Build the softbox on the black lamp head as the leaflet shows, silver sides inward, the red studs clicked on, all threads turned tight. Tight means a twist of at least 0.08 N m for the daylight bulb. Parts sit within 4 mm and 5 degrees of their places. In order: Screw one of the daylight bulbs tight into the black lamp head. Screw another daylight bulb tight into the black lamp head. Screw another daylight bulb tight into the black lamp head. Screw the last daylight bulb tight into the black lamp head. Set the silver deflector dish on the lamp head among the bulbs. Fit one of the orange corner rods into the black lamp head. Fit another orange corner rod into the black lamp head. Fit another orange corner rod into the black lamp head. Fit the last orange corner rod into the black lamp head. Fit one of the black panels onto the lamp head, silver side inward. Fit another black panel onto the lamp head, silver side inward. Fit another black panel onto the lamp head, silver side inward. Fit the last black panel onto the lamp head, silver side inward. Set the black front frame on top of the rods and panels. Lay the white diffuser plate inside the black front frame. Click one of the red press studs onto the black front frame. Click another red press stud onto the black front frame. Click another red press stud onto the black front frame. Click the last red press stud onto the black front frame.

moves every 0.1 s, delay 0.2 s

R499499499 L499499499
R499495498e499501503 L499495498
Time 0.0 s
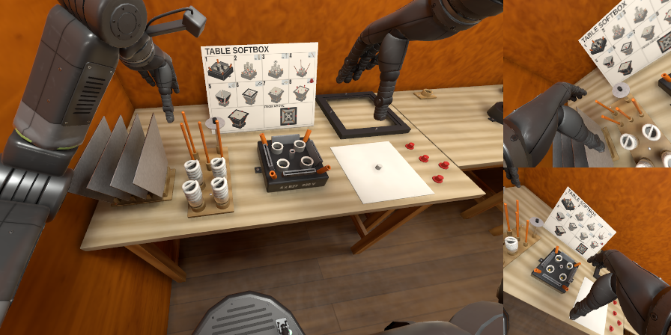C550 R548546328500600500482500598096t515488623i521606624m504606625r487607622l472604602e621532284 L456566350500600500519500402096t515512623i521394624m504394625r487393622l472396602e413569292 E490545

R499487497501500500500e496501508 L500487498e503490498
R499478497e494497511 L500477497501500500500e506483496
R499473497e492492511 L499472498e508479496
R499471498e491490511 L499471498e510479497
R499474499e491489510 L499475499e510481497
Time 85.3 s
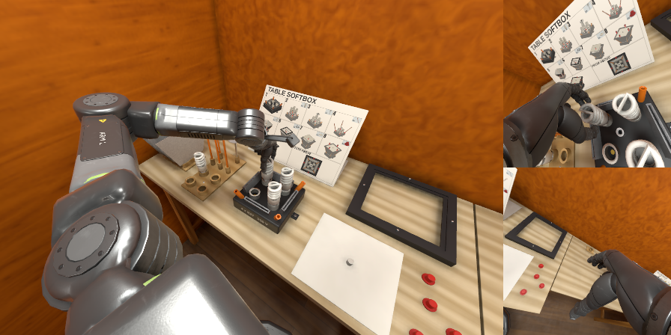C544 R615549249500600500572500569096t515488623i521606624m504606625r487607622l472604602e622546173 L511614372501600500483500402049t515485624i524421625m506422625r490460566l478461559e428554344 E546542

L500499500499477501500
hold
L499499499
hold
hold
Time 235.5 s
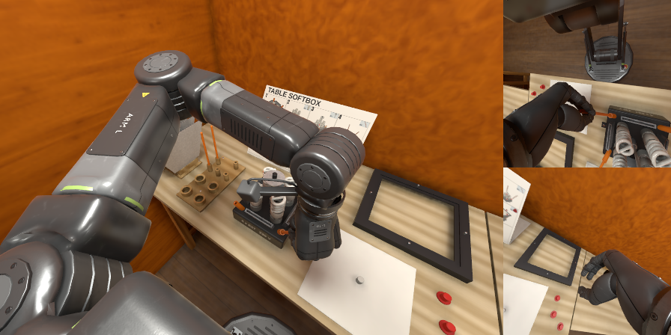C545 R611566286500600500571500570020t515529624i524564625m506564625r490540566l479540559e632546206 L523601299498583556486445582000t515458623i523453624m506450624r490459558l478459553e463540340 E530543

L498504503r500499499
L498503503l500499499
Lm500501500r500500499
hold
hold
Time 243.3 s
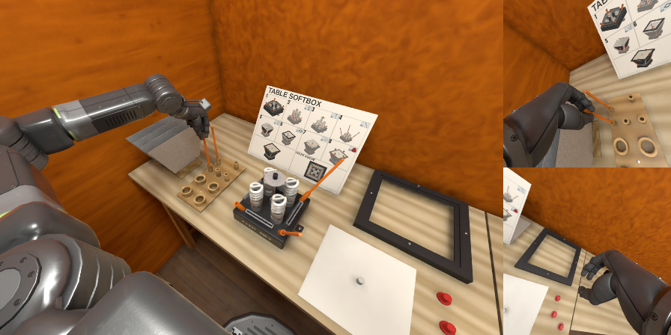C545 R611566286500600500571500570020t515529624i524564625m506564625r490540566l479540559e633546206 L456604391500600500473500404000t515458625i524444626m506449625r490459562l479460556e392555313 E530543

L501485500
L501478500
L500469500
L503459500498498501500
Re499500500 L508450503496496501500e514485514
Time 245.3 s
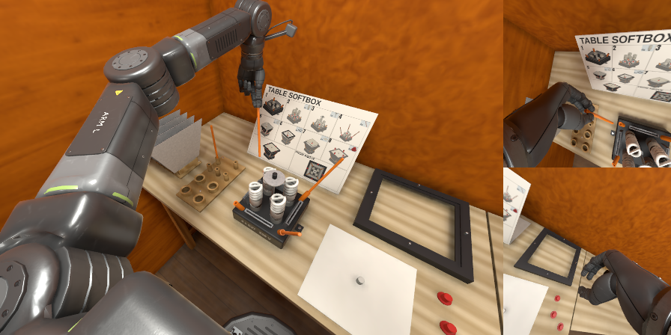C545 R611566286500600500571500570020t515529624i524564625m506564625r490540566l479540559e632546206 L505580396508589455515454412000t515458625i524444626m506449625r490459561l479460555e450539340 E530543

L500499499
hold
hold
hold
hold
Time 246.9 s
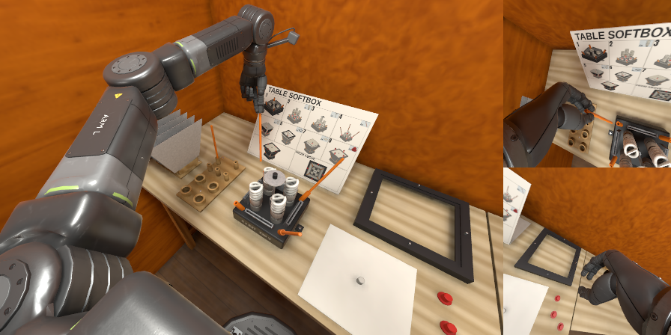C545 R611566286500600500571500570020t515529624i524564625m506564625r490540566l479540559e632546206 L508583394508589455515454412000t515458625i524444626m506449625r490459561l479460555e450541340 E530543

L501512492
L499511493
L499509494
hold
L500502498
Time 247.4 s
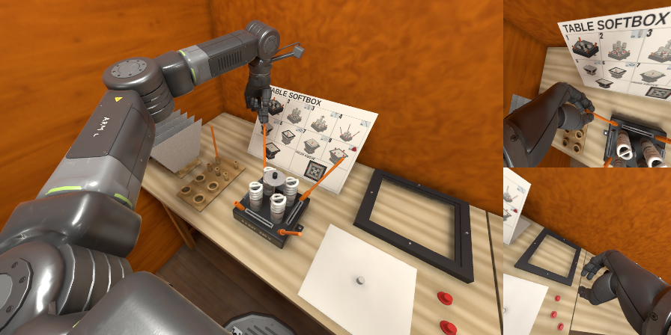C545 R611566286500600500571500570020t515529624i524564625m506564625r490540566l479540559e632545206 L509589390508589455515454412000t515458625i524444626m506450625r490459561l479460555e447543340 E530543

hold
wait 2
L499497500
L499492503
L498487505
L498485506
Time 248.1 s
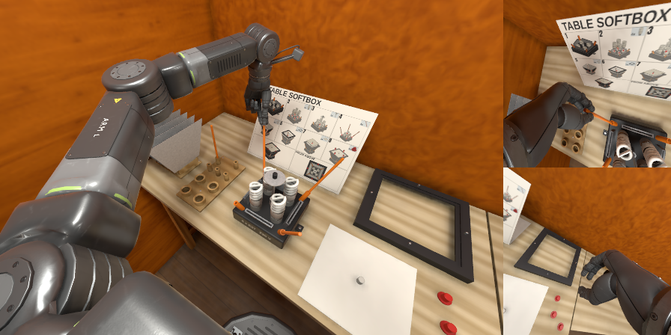C545 R611566286500600500571500570020t515529624i524564625m506564625r490540566l479540559e632546206 L509589390508589455515454412000t514457624i524444626m506451625r490459561l479460555e448543340 E530543

L496484508
L494485509
L494486509
L495489507
L497493504
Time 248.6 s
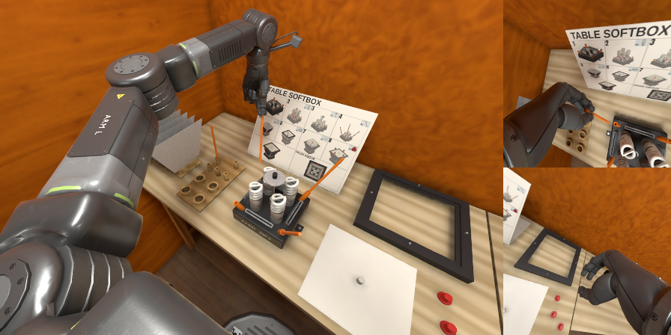C545 R611566286500600500571500570020t515529624i524564625m506564625r490540566l479540559e632546206 L507582395508589455515454412000t514457624i524444626m506450625r490459561l479460555e451540340 E530543

hold
hold
hold
hold
hold
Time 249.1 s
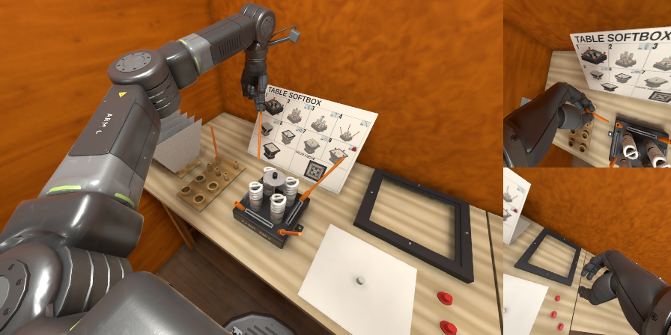C545 R611566286500600500571500570020t515529624i524564625m506564625r490540566l479540559e632546206 L507581396508589455515454412000t514457624i524444626m506450625r490459561l479460555e452539340 E530543

hold
L504501494
L509504490
L513506487
L512507486
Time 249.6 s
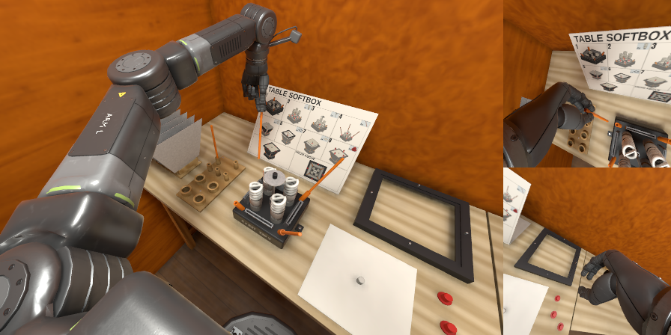C545 R611566286500600500571500570020t515529624i524564625m506564625r490540566l479540559e632546206 L509582394507589455515454412000t514457624i524444626m506450625r490459561l479460555e452540340 E530543

L509510487
L504513490
L500512492
L499510494e495502500
L500507495
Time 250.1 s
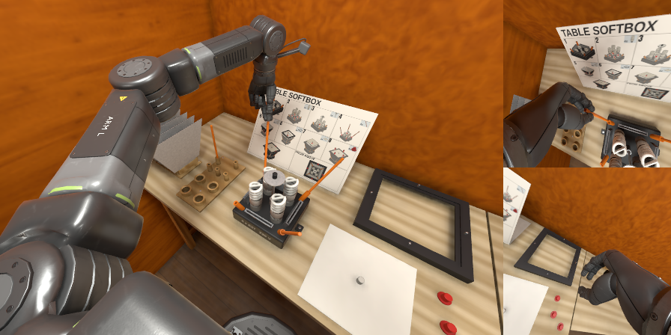C545 R611566286500600500571500570020t515529624i524564625m506564625r490540566l479540559e632546206 L513588388507589455515454412000t514457624i524444626m506450625r490459561l479460555e450543340 E530543

L500506495
hold
L499501498
hold
hold
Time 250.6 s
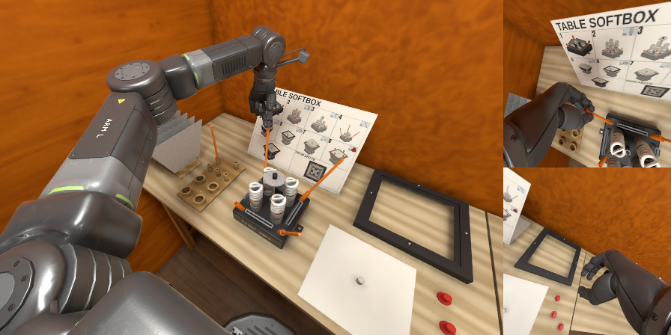C545 R611566286500600500571500570020t515529624i524564625m506564625r490540566l479540559e632546206 L513590387508589455515454412000t514457624i524444626m506451625r490459561l479460555e449543340 E530543

hold
L494501501499499498500
L489504502498498496500
L485507501498497494500
L486510499498498494500
L490512496498498496500
L496512495
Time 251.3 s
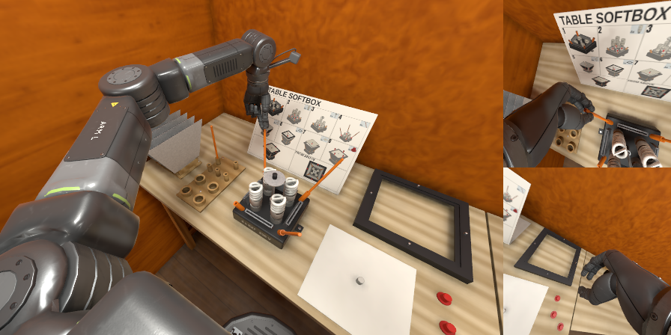C545 R611566286500600500571500570020t515529624i524564625m506564625r490540566l479540559e632546206 L508594388516587453514451414000t514457624i524444626m506450625r490459561l479460555e443546340 E530543

L499510494
L500507495
hold
hold
L499499499
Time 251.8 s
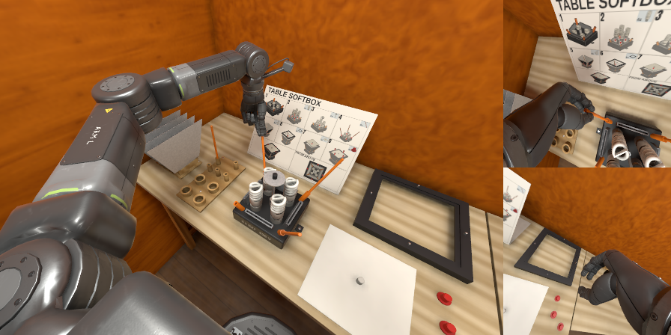C545 R611566286500600500571500570020t515529624i524564625m506564625r490540566l479540559e632546206 L508598386516586452514450415000t514457624i524444626m506450625r490459561l479460555e440549340 E530543

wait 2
L500499499500499500500t501498499i499503499m500499500
L500499499500498501500t501504500i500498500m500493501r500500502l500500501
Lt501511500i500493499m500487500r500500503l500500502
Lt500513500i500492499m500486501r500499503l500500503
Li500493499m500487501r500500502l500500502
Li499495500m500491501r500500502
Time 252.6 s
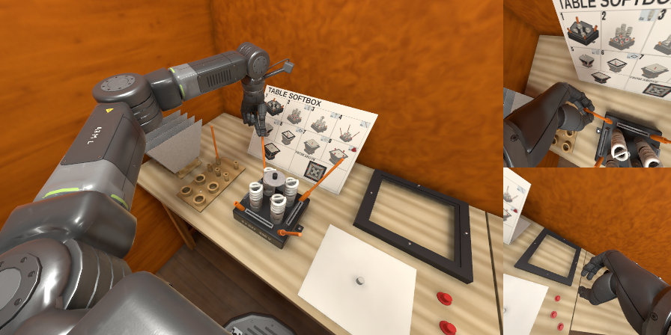C545 R611566286500600500571500570020t515529624i524564625m506564625r490540566l479540559e632546206 L508598386516586452516450415006t515463624i524440626m506443624r490459563l479460557e440549340 E530543

Li499498500m500498500l500501501
Lm500501500r500501501
Li500501500
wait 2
L498490504t500499500m500501500
L498481508t501496499i500501500m500502499r500499498l501500499
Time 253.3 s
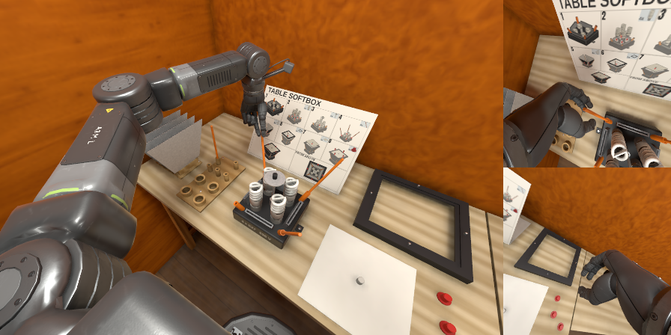C545 R611566286500600500571500570020t515529624i524564625m506564625r490540566l479540559e632546206 L508598386517586452516450415021t515471624i523435625m506435625r490460566l478461559e440549340 E530543

L497474511503503500500t501499500i500501500m500501500r499500500l501500500
L495472512506507502500t500501500r500500501l500500501
L486469513512515503500l500500501e491483495
L474467513517522503500
L456469512519524502500
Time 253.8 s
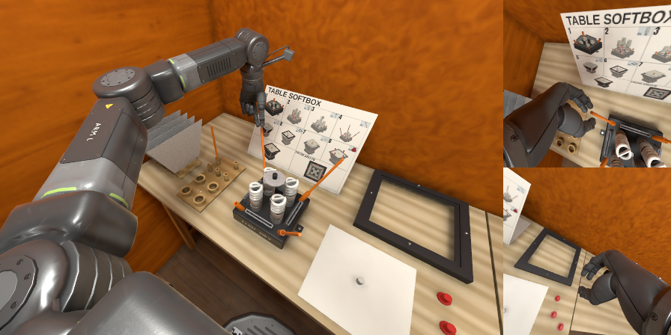C545 R611566286500600500571500570020t515529624i524564625m506564625r490540566l479540559e632546206 L505587392510590458508457410019t515470624i523436625m506436625r490460566l479461560e441543339 E530543

L443475511518523501500
L435490510517521499500
L434504509517520498500
L440521507515517498500
L450531505512515498500
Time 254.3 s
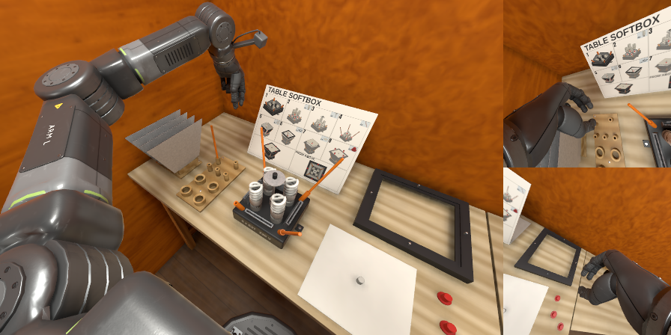C545 R611566286500600500571500570020t515529624i524564625m506564625r490540566l479540559e632546206 L481578398499599484475484404020t515471624i523436625m506436625r490460566l479461560e414545330 E530543

L466538502508510498500e467515478
L482538501504506498500
L494534500
L499529499
L501522499501500500500
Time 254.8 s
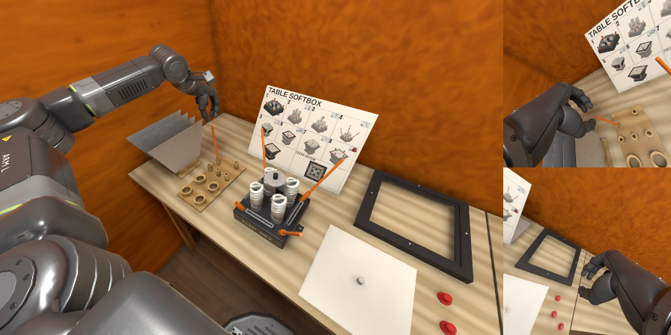C545 R611566286500600500571500570020t515529624i524564625m506564625r490540566l479540559e633546206 L463597401500600499457500410020t515471624i523436625m506436625r490460566l479461560e400553321 E530543

L501517499
L500510499
hold
hold
hold
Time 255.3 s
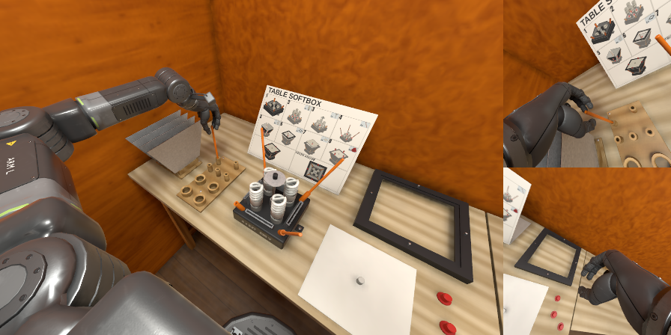C545 R611566286500600500571500570020t515529624i524564625m506564625r490540566l479540559e633546206 L462604401500600500457500410020t515471624i523436625m506436625r490460566l479461560e400555320 E530543

hold
hold
hold
L502499499
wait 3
L500498499t500498500i500502500m500503500
Lt500496500i500504500m500505500
Lm500505500
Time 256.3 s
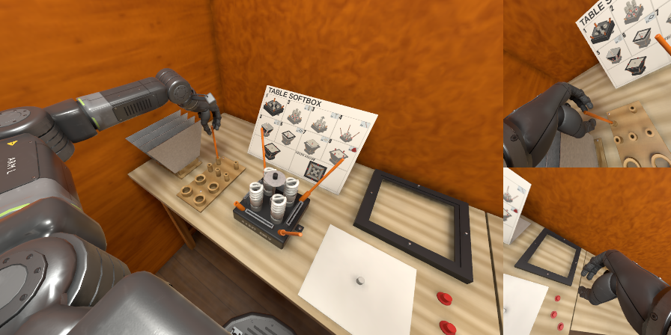C545 R611566286500600500571500570020t515529624i524564625m506564625r490540566l479540559e633546206 L463605401500600500457500410019t515471624i523436625m506436625r490460566l479461560e400555320 E530543

Lt500496500i500504500m500505500
Lt500497500i500504500m500505500
Lt500497500i500504500m500505500
Lt500497500i500504500m500505500
Lt500496500i500505500m500505500
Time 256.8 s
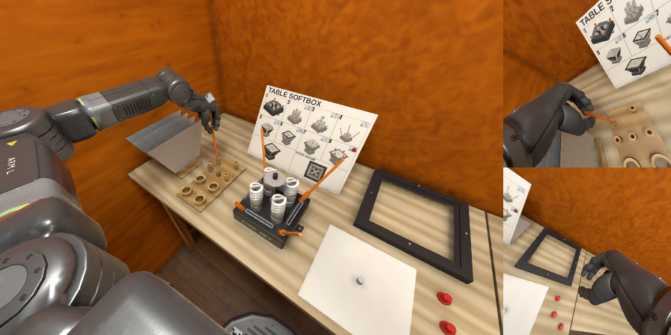C545 R611566286500600500571500570020t515529624i524564625m506564625r490540566l479540559e633546206 L463604401500600500457500410006t515465624i524443625m506445625r490460566l479461560e400555320 E530543

Lt500496500i500505500
Lt500496500i500505500
Lt500498499i500501499m500502499r500500499
Lt500497499r500500497l500500498
Lt500495498i499502499m500504498
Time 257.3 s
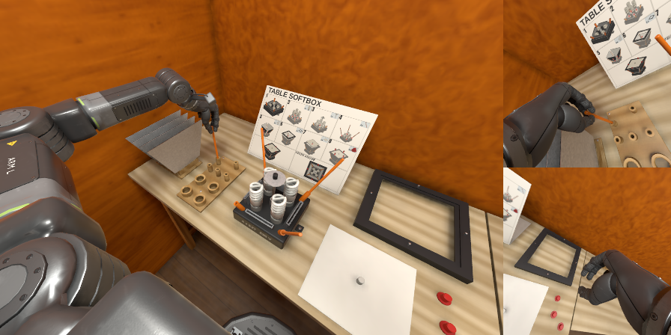C545 R611566286500600500571500570020t515529624i524564625m506564625r490540566l479540559e633546206 L463604401500600500457500410000t515463624i524447626m506449626r490460566l479461560e400555320 E530543

Lm500504499r500500497l500500497
Lr500499498
hold
Li499503499m500502499r500499498l500499499
L500497499
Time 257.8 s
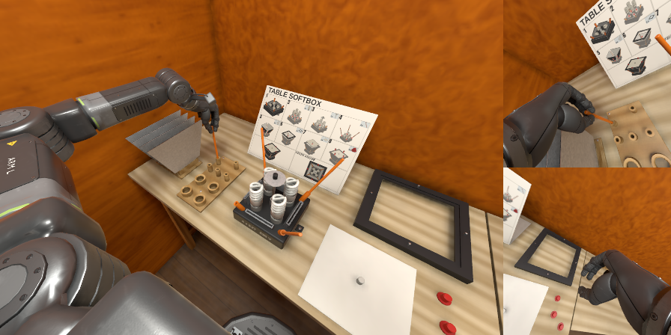C545 R611566286500600500571500570020t515529624i524564625m506564625r490540566l479540559e633546206 L463604401500600500457500410000t515462624i524447626m506450626r490459562l478461556e400555320 E530543

L500494499
L500489499
L501483499
L501474499
L501466498
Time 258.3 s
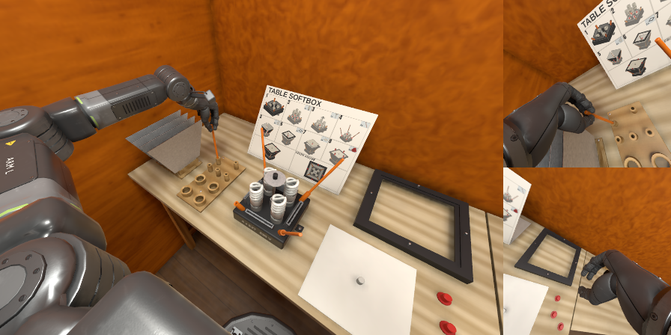C545 R611566286500600500571500570020t515529624i524564625m506564625r490540566l479540559e633546206 L463600401500600500457500410000t515462624i524447626m506450626r490459561l478460556e400554320 E530543

L499458492501504500500
L498453483503508499500
L495453468505513497500
L493457455507516495500
L492465444507518494500
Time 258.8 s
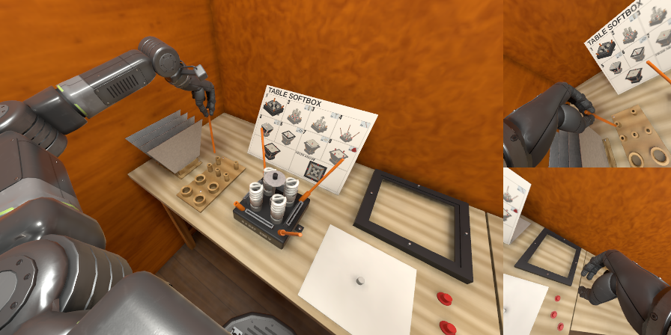C545 R611566286500600500571500570020t515529624i524564625m506564625r490540566l479540559e632546206 L462579393503600505446506416000t515462624i524447626m506450626r490459561l478460556e396552317 E530543

L494474439506517494500
L497483436505516495500
Re501500500 L499491436504515495500e476517459
L501498435504517494500e479521455
L502504435505520492500e481525452
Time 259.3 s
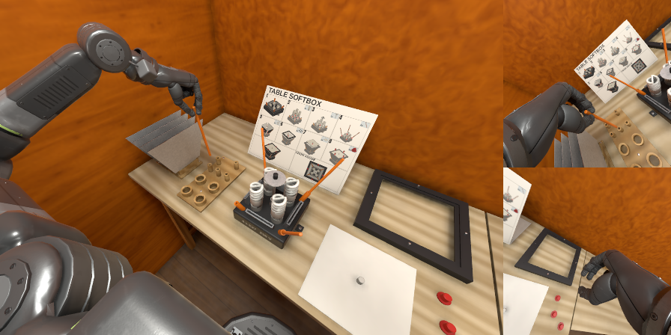C545 R611566286500600500571500570020t515529624i524564625m506564625r490540566l479540559e633546206 L460569366514598513428519433000t515462624i524447626m506450626r490459561l478460556e382557297 E530543

L504509439505524490500e484525451
L504515446505527488500e489526454
L505517461504528487500e495523468
L506517476503526487500e499517483
L507514490501518491500e502510498
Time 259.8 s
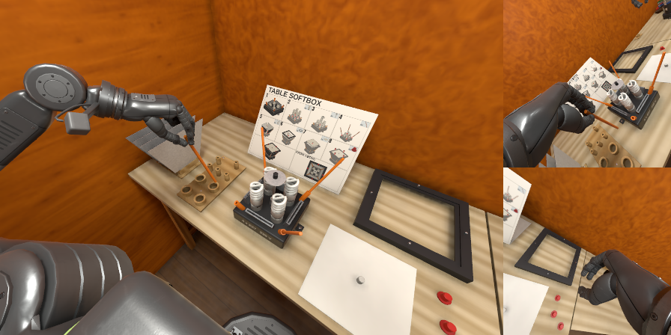C545 R611566286500600500571500570020t515529624i524564625m506564625r490540566l479540559e633545206 L463575337538592512412540474000t515462624i524447626m506450626r490459561l478460556e376569276 E530543

L507512498500509495500
L505507501500504498500
L503503501
hold
hold
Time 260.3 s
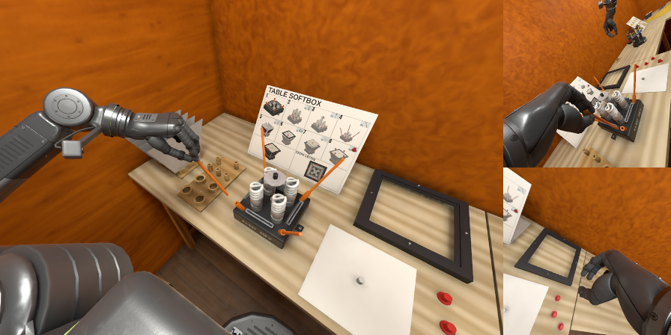C545 R611566286500600500571500570020t515529624i524564625m506564625r490540566l479540559e633545206 L465579336545589507412546486000t515462624i524447626m506450626r490459561l478460556e376572275 E530543

hold
hold
hold
hold
hold
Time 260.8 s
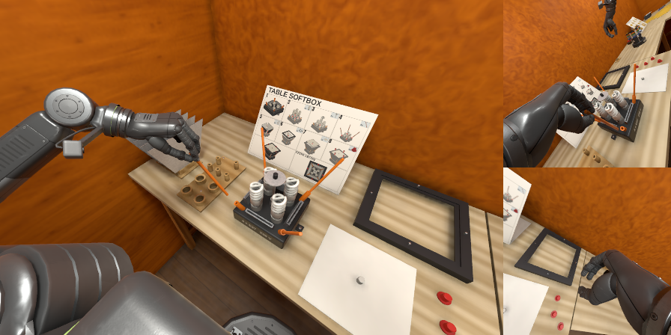C545 R611566286500600500571500570020t515529624i524564625m506564625r490540566l479540559e633545206 L465579336545589507412546485000t515462624i524447626m506450626r490459561l478460556e376572275 E530543

L501500501
hold
L501500501
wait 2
L505506498
L510512497
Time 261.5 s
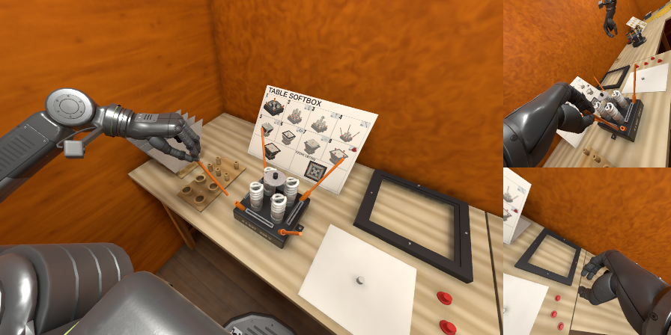C545 R611566286500600500571500570020t515529624i524564625m506564625r490540566l479540559e633545206 L465579336545589507412546485000t515462624i524447626m506450626r490459561l478460556e376572275 E530543

L512517497
L511517499
L509515501
L507512501
L506510501t501496499l501500499
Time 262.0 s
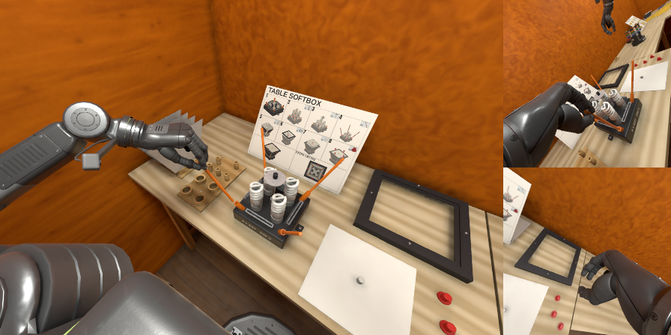C545 R611566286500600500571500570020t515529624i524564625m506564625r490540566l479540559e633545206 L469587335545589507412546485000t515462624i524447626m506450626r490459561l478460556e376571275 E530543

L505508501
L504505501
hold
hold
L496505500500500497500
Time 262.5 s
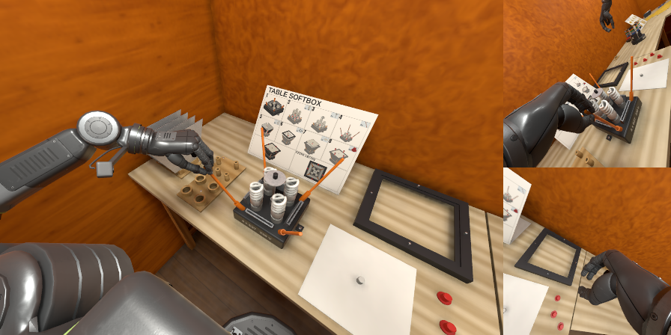C545 R611566286500600500571500570020t515529624i524564625m506564625r490540566l479540559e633545206 L471590336545589507412546485000t516462624i524447626m506450625r491459561l479460555e376570276 E530543

L492511499500500495500
L494516500501500495500
L500517501501500496500
L504515502
L505511501
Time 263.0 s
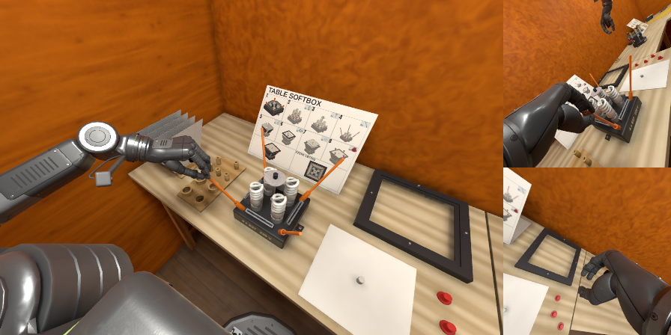C545 R611566286500600500571500570020t515529624i524564625m506564625r490540566l479540559e633545206 L469596335551585508416552486000t516462624i524447626m506450625r491459561l479460555e376574272 E530543

hold
L502502500
hold
hold
hold
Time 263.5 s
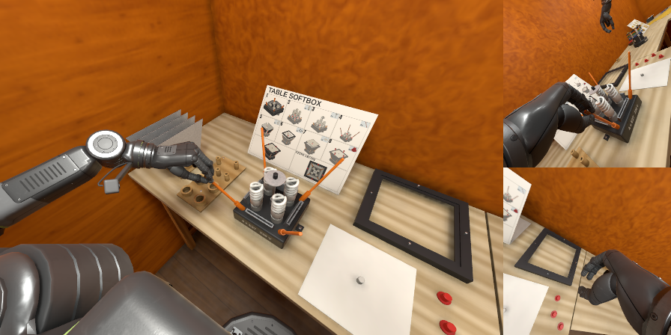C545 R611566286500600500571500570020t515529624i524564625m506564625r490540566l479540559e633545206 L470599336552585508416552486000t516462624i524447626m506450625r491459561l479460555e376574273 E530543

L501500501499499500500t500498500i500502500m500501500
L501500501498498500500t500501500i500501500m500501500
Li500499500m500499500
Lt500502500i500498500m500498500
Lt500502500i500497500m500497500
Lt500503500i500496500m500496500
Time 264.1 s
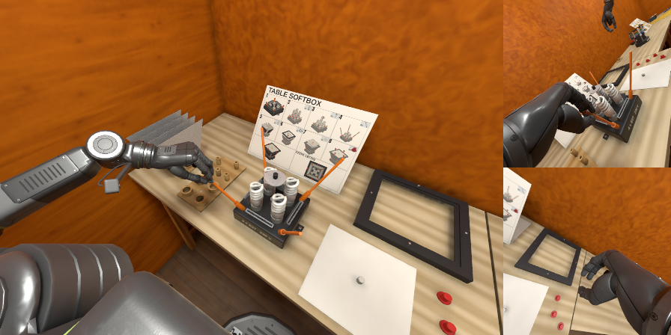C545 R611566286500600500571500570020t515529624i524564625m506564625r490540566l479540559e633545206 L470599336551585508416552484001t516463624i524446626m506450625r491459561l479460555e376574272 E530543

Lt500508500i499490499m500486500r500500502l500500502
hold
L501499500t500505500i500493500
Lt500501500r499500502l500500502
hold
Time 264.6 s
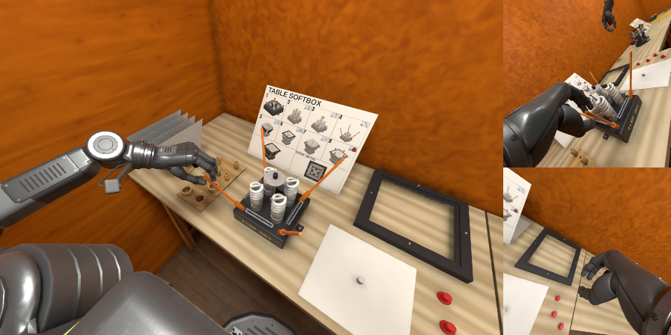C545 R611566286500600500571500570020t515529624i524564625m506564625r490540566l479540559e633545206 L470599336551585507416552484020t515471624i523436625m506436625r491459562l479460557e376574272 E530543

L499495500t499500500r500500502l500500502
L495487499r500500502
L491480499500498500500t500501500l500501501e500503492
L489476498500496501500r500501501e499503488
L486475501499488503500r500501501e498499483
L483476507498477505500
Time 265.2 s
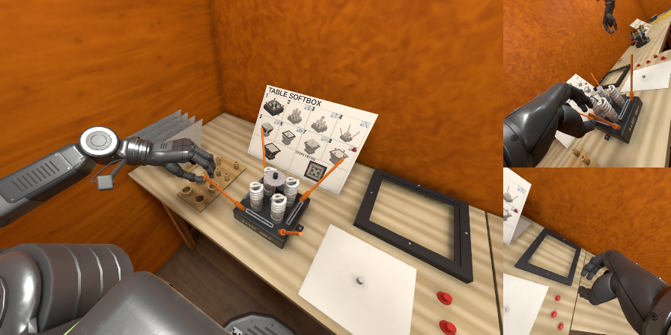C545 R611566286500600500571500570020t515529624i524564625m506564625r490540566l479540559e633545206 L467592335551586509416552482022t515472624i524435626m506435625r490459566l478461559e376574269 E530543

L477479517497468507500
L471482528496464508500
L466485540495462508500e496471499
L465489548494461507500e498473513
L466494554493460506500e501479529
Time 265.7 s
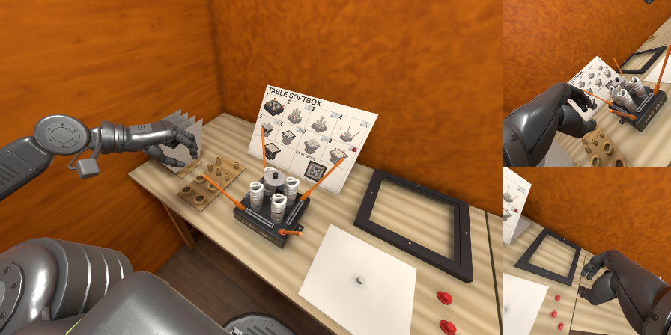C545 R611566287500600500571500570020t515529624i524564625m506564625r490540566l479540559e633545207 L453583346531592525432540439022t515472624i524435626m506435625r490460566l478461559e373564262 E530543

L470500556492460505500e504485542
L475504555492460504500
L480509553492460503500
L485513551491459502500
L488515549491459501500
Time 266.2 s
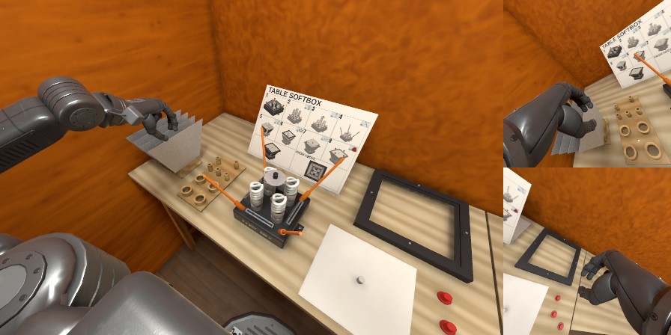C545 R611566286500600500571500570020t515529624i524564625m506564625r490540566l479540559e633545206 L439582369508596526478527406022t515472624i524435626m506435625r490460566l478461559e376556281 E530543

L492518545491459500500
L494520540490459499500
L495522533491460498500
L496522526491460497500
L498522517493465496500e532501535
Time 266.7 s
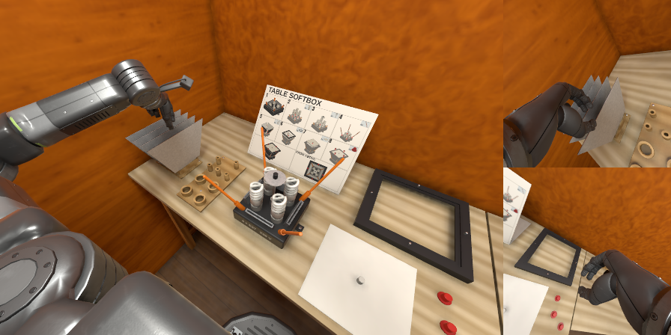C545 R611566286500600500571500570020t515529624i524564625m506564625r490540566l479540559e633545206 L432592392497600509550510414022t515472624i524435626m506435625r490460566l478461559e391556310 E530543

L499521509494472496500
L499520503497481498500
L500523499
L500522498
L500519499500500500500
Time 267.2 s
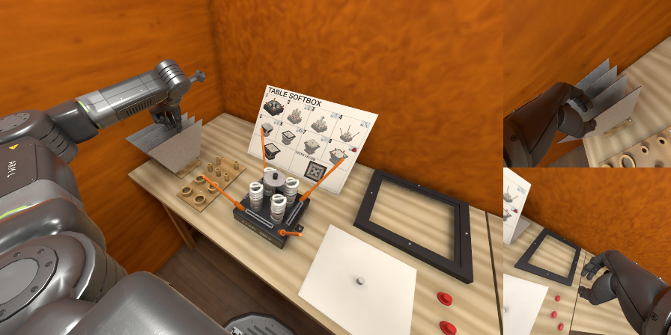C545 R611566286500600500571500570020t515529624i524564625m506564625r490540566l479540559e633545206 L431602397500600500581500442022t515472624i524435626m506435625r490460566l478461559e401558321 E530543

L500513499
hold
Lm500499500
Lm500498500
hold
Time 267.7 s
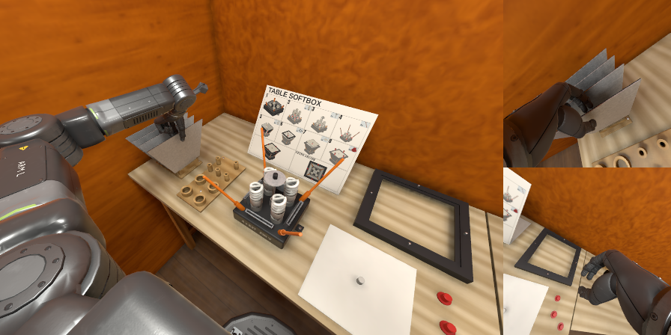C545 R611566286500600500571500570020t515529624i524564625m506564625r490540566l479540559e633545206 L431609397500600500582500442022t515472624i524435626m506436625r490460566l478461559e401559321 E530543

hold
Lt500495500i500506500m500504501
hold
Lt500495500i500506500m500505500
Lt500495500i500506500m500506500
Lt500496500i500506500m500506500
Lt500496500i500507500m500505500
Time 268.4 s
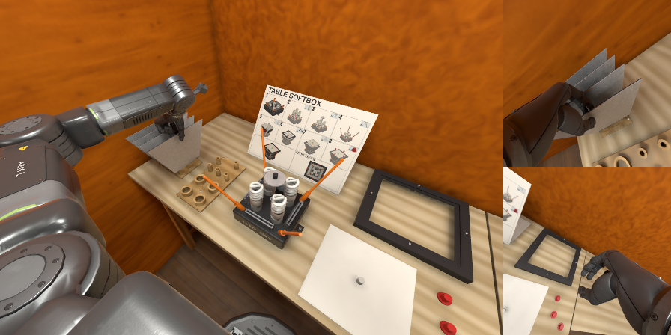C545 R611566286500600500571500570020t515529624i524564625m506564625r490540566l479540559e633545206 L431609397500600500582500442008t515466624i524443626m506442626r490460566l478461559e401559321 E530543

Lt500495500i500506500m500506500
Lt500495500
L500494499t500499499m500501499
L500485499t500492497i498505498m500503498r500500499l501500499
L501475499500502500500t501485494i498507497m499505496r500500497l501500497
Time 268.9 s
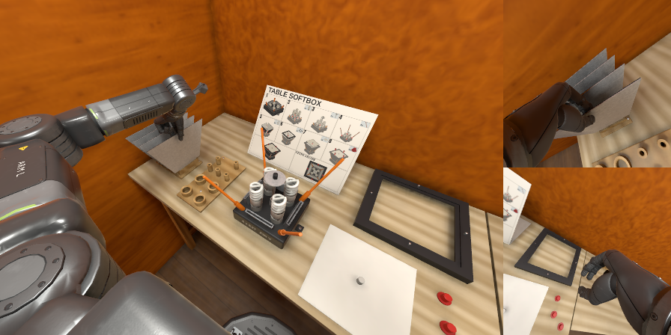C545 R611566286500600500571500570020t515529624i524564625m506564625r490540566l479540559e633545206 L431608397500600500582500442001t515464625i524449626m506448626r490460566l478461559e401559321 E530543

L502470499499506500500t502481493i498508497m499507496
L506466495499516499500r500500497
L513463489498527498500t503481493m499508497r500500497l501499498
L525461481497535497500l501499498
L536461473497538498500r500500497l501499498
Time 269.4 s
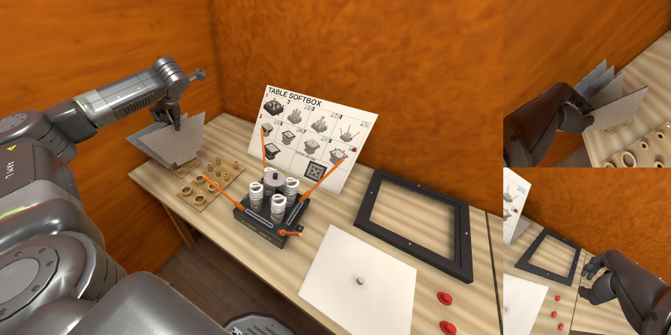C545 R611566286500600500571500570020t515529624i524564625m506564625r490540566l479540559e633545206 L434595395501600498568498427000t514463624i524451625m506448625r490460562l479461556e398556318 E530543

L545463468497537498500m500507496r500500497l500500498
L549465464497535499500
Re499500500 L551468463496533499500t504481493r500499497l500500498e505491505
L553470462496531499500e510490509
L553472462496530500500e515488512
